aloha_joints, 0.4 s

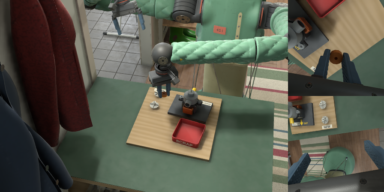R joints 153 90 -112 130 -60 96 -133, 464 -437 1112, 26 32 -91, 7 -95 -31, 110. L joints 111 7 -96 86 111 -88 111, 721 -227 987, 0 1 -100, 54 -84 -1, 24. Torso joints 466. Base. Camera 1817 28 2052, -69 -22 -69, -26 97 -5
[1.931, 0.116, -1.671, 1.504, 1.930, -1.534, 1.934, 0.22, 2.670, 1.566, -1.947, 2.275, -1.049, 1.676, -2.316, 1.00, 0.466, 0.000, 0.000, 0.000]

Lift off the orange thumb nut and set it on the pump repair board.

[1.867, 0.082, -1.682, 1.472, 1.870, -1.510, 1.623, 0.15, 2.671, 1.565, -1.947, 2.275, -1.048, 1.676, -2.315, 1.00, 0.466, 0.000, 0.000, 0.000]
